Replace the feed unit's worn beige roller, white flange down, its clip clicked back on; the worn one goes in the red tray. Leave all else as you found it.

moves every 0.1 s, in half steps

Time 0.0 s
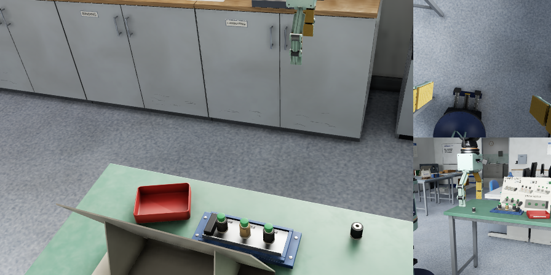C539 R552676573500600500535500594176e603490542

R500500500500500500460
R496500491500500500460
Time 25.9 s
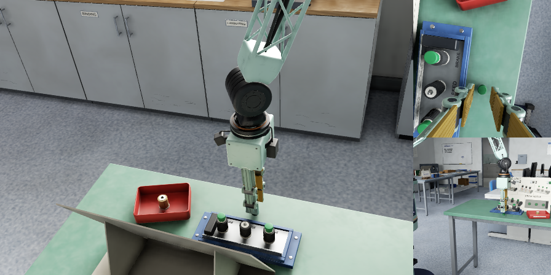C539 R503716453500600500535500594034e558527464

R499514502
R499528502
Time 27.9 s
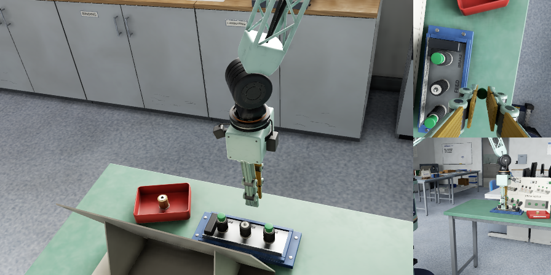C539 R503708453499600500535500594019e560524464

R487434461
R478464436
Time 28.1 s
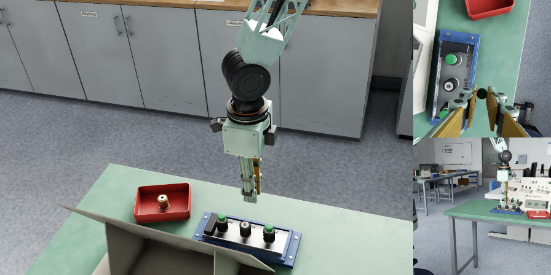C539 R502703449500600500535500594019e564519462

R472486418
R473502421500500500500
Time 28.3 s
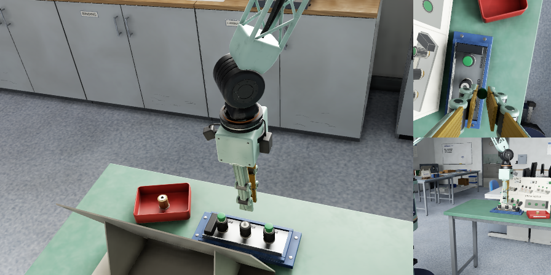C539 R498702439501600501535499594019e564520457

R477506437
R486512463
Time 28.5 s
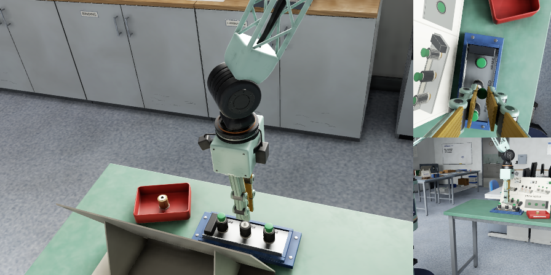C539 R496702433501600501535499594019e564523452

R495518484
R500514496
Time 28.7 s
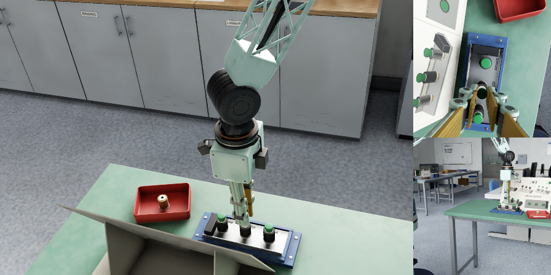C539 R496704432501600501535499594019e563525451

R500504500
hold
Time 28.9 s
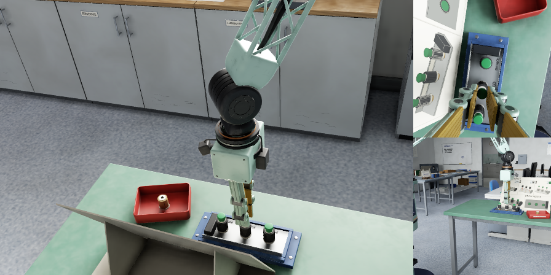C539 R496704432500600500535500594019e563525451

hold
hold
R500502500
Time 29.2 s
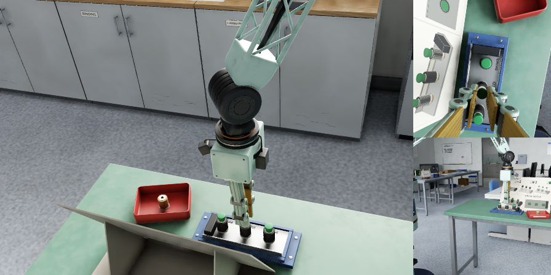C539 R496704432500600500535500594019e563525451

R500506500
R500510500
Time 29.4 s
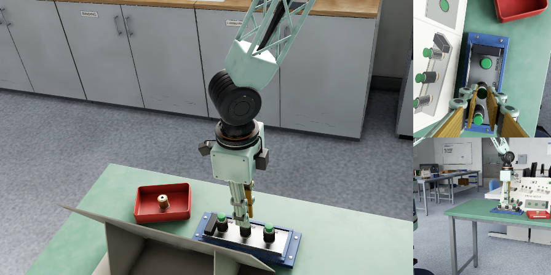C539 R496705432500600500535500594019e562525451

R500512500
R500512500
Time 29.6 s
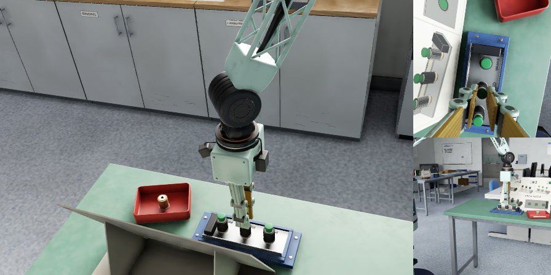C539 R496706432500600500535500594019e562526451

R500512500
R500512500
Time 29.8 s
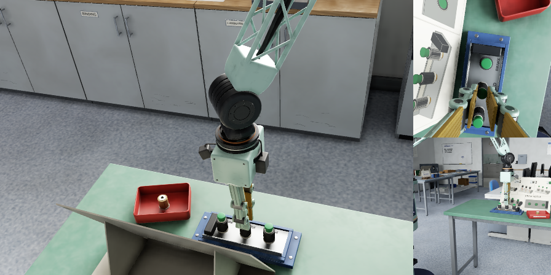C539 R496707432500600500535500594019e561527451

R500512500
R500518500
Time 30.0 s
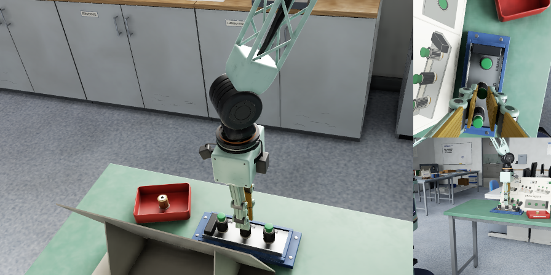C539 R496707432500600500535500594019e561527451

R500522500
hold
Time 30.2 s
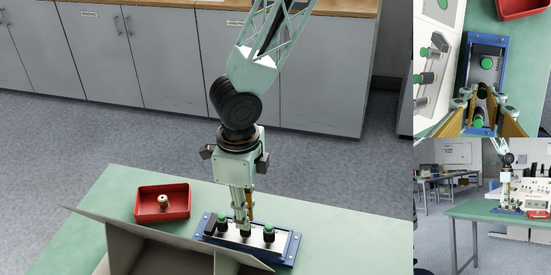C539 R496708432500600500535500594019e561527451

hold
R500514500
R500510500
R500506500
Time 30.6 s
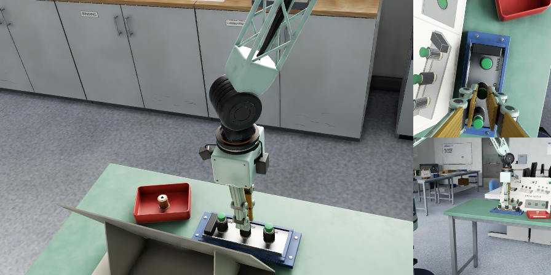C539 R496708432500600500535500594019e561527451

R500502500
R500498500
R500496500
R500494500
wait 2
R500500500
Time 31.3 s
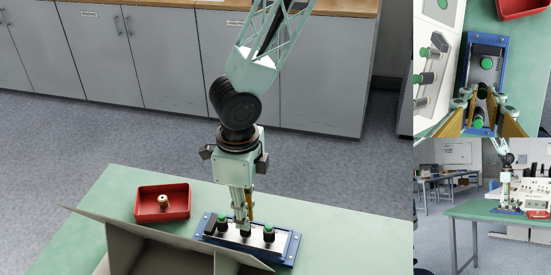C539 R496708432500600500535500594019e561527451

hold
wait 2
R500500500500500500526
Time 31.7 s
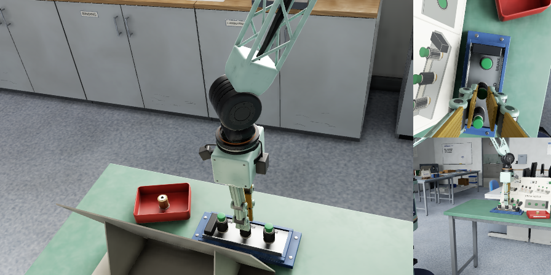C539 R496708432500600500535500594019e561527451

hold
hold
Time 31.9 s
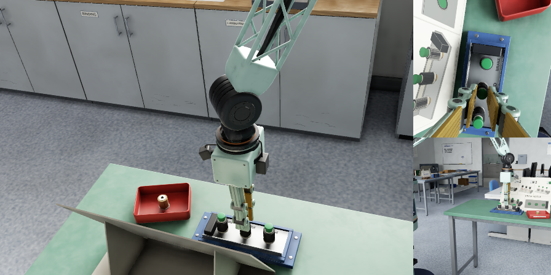C539 R495708432500600500535500594028e561527451

hold
hold
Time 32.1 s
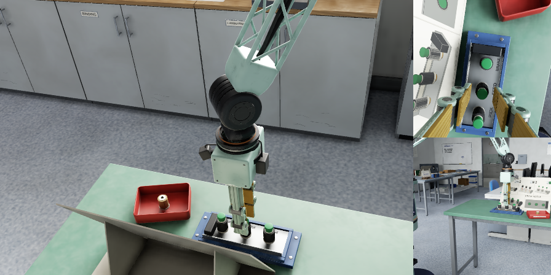C539 R495708432500600500535500594045e561527451

hold
R500492500
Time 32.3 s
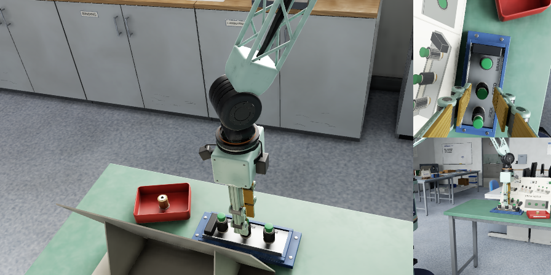C539 R496708432500600500535500594045e561527451

R500476500
R500450500
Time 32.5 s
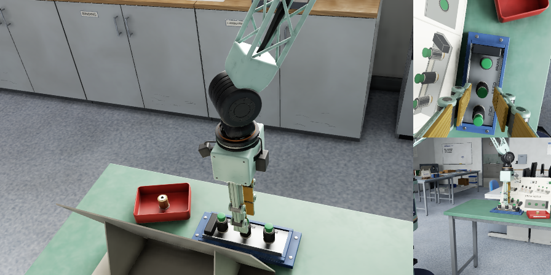C539 R496704432500600500535500594045e562525451

R500422500
R500406500
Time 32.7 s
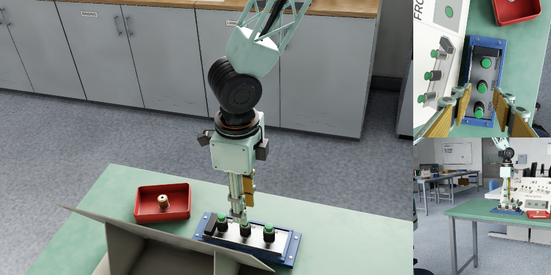C539 R495695432499600500535500594045e566520452

R500406500
R500424500
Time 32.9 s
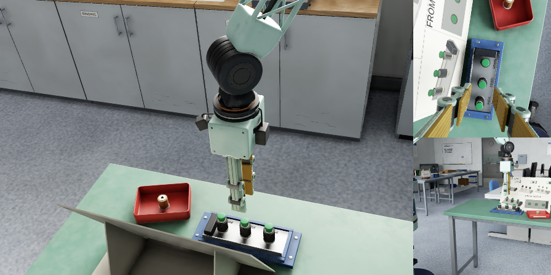C539 R496686432499600500535501594045e570514454

R500450500
R500472500
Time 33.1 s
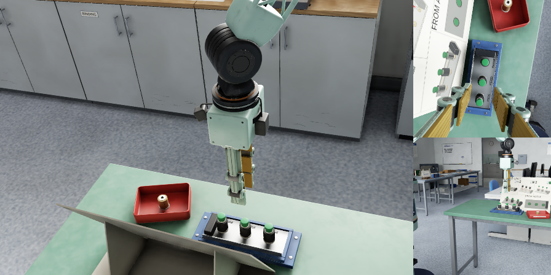C539 R496682432499600500535500594045e573510454

hold
hold
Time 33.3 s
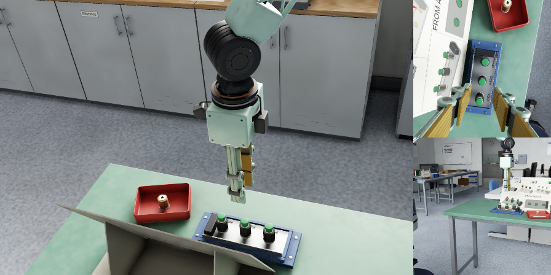C539 R496680432500600500535500594045e574510455

R500500500
hold
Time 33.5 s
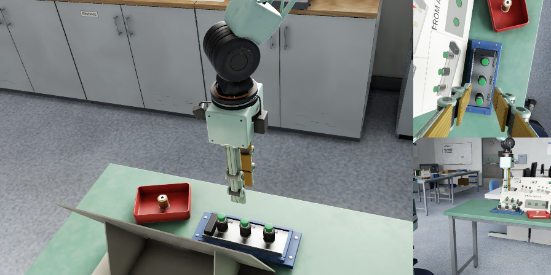C539 R496680432500600500535500594045e573510455

hold
hold
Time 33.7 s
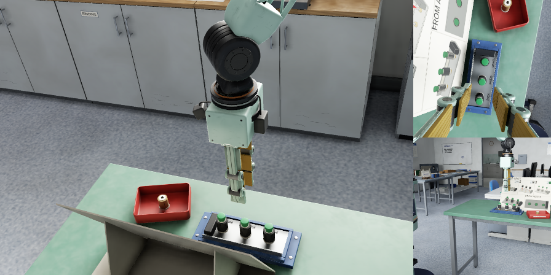C539 R496680432500600500535500594045e574510455

hold
hold
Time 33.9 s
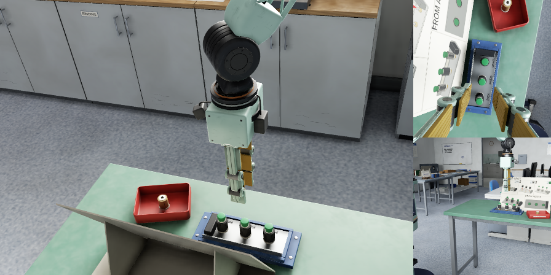C539 R496680432500600500535500594045e574510455

hold
hold
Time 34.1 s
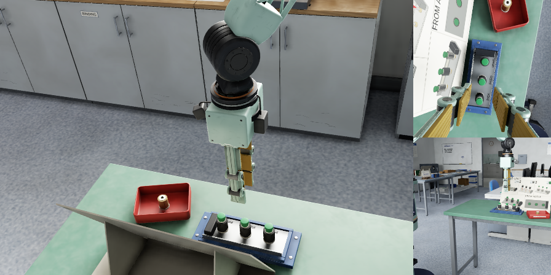C539 R496680432500600500535500594045e574510455

hold
hold
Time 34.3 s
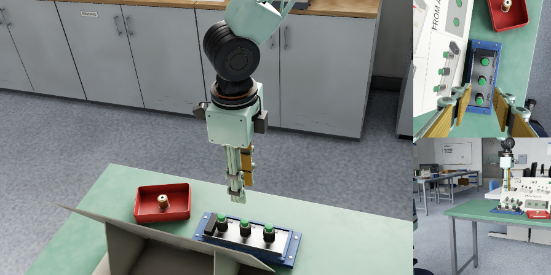C539 R496680432500600500535500594045e574510455

done
